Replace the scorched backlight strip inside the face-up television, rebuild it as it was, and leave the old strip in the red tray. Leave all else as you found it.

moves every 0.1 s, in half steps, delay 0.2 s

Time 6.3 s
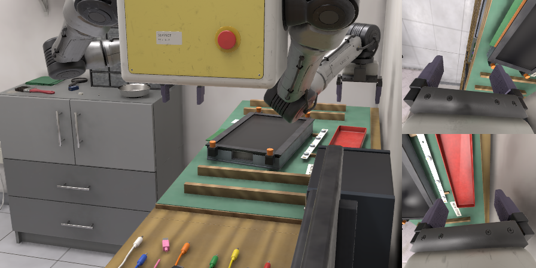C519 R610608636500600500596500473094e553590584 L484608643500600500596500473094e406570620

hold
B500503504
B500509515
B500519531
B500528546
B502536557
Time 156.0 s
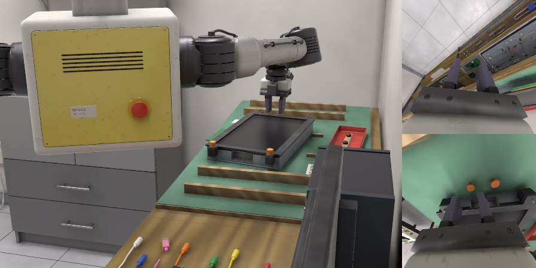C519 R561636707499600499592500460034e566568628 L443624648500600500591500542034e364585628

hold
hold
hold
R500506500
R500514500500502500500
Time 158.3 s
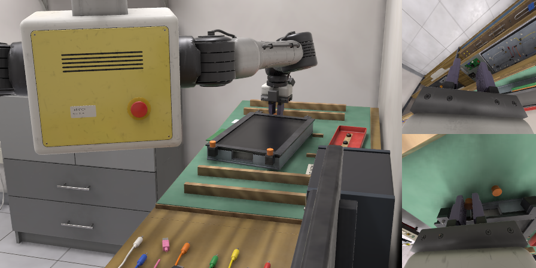C519 R560639708500600500591500458016e564570630 L442624648500600500591500542034e364585628

R440484503e488486511
R452496502
R472502501
hold
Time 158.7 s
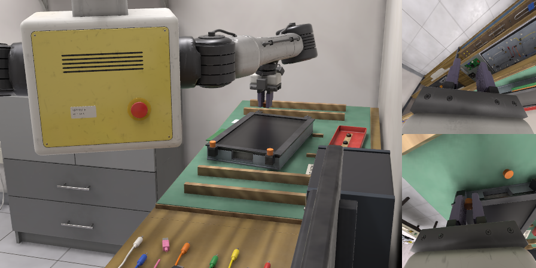C519 R550631709500600500591500458016e563565631 L442624648500600500591500542034e364585628

R498502500
hold
hold
R500502502
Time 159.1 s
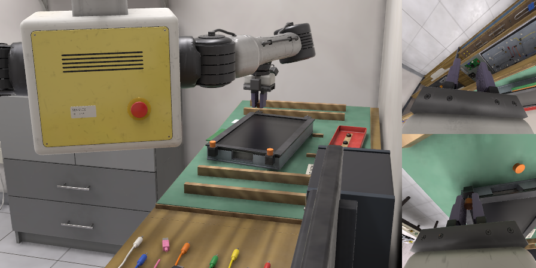C519 R546631709500600500591500458016e563565631 L443624648500600500591500542034e364585628

R500506502
R500512500
R500518498
R500520498
R500518500
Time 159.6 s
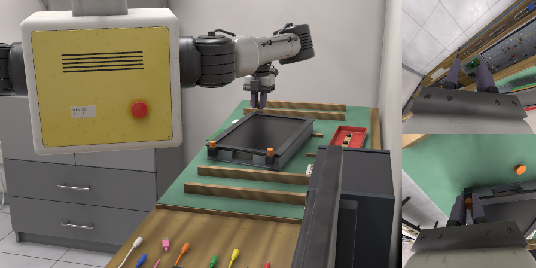C519 R546632709500600500591500458016e562566632 L442624648500600500591500542034e364585628

R500512500
R500514500
hold
hold
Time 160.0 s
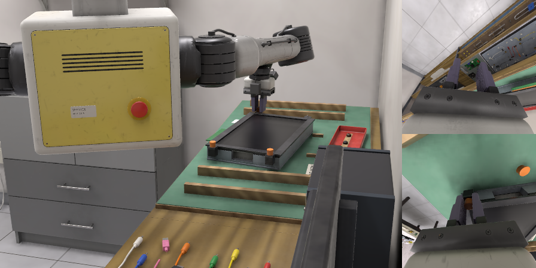C519 R546635709500600500591500458016e562567632 L443624648500600500591500542034e364585628

R500516498
R500520498
R500522496
R500524496
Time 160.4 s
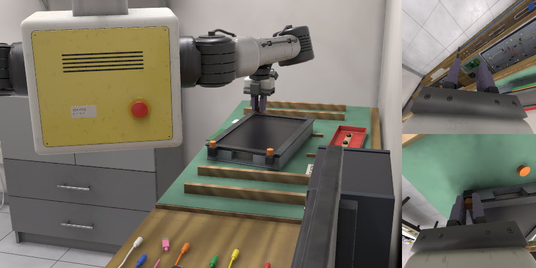C519 R546635709500600500591500458016e562567632 L443624648500600500591500542034e364585628

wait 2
R500520496
R500516498
R500510498
R500504500
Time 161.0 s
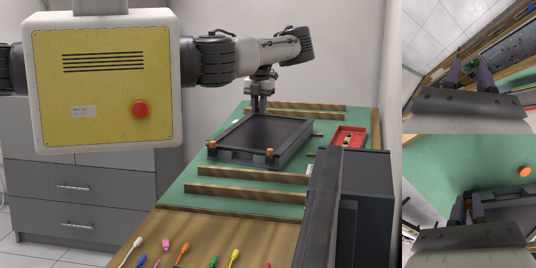C519 R546635709500600500591500458016e562567632 L443624648500600500591500542034e364585628

R500500500
R500498500500500500518
hold
hold
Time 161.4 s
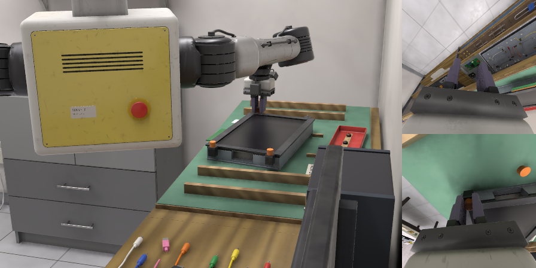C519 R546635709500600500591500458016e562567632 L442624648500600500591500542034e364585628

hold
hold
hold
hold
